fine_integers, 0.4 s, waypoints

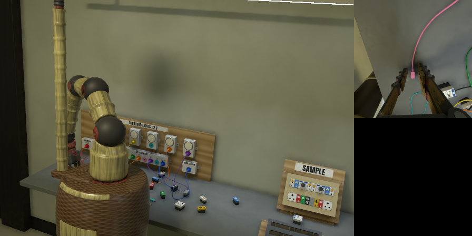R 418 453 25, 1 -25 -97, 100 4 0, 32. Base. Camera -1086 -675 968, 91 32 -27, 35 -93 8
41793,45283,2526,20448,21290,-2546,3216,0,0,0

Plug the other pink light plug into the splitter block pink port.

41693,45177,2227,20392,21309,-2498,0,-1,-25,0
